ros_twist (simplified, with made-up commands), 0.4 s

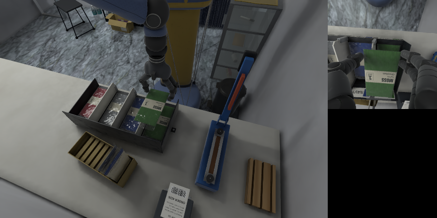R 612 -54 149, 7 -3 -100, 24 97 -1, 95, tips 0 -61 177, 15 57 178, -15 57 178. Base. Camera 1087 39 756, -53 -9 -84, -9 100 -5

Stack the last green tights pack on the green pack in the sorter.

twist: {linear: {x: -0.114, y: 0.092, z: -0.030}, angular: {x: 0.02, y: 0.07, z: 0.01}}
gripper: {position: 0.081}
thumb: {thumb_x: 0.000, thumb_y: 0.000, thumb_z: 0.000}
index: {index_x: 0.000, index_y: 0.000, index_z: 0.000}
middle: {middle_x: 0.000, middle_y: 0.000, middle_z: 0.000}
cmd_vel: {linear: {x: 0.000, y: 0.000}, angular: {z: 0.000}}
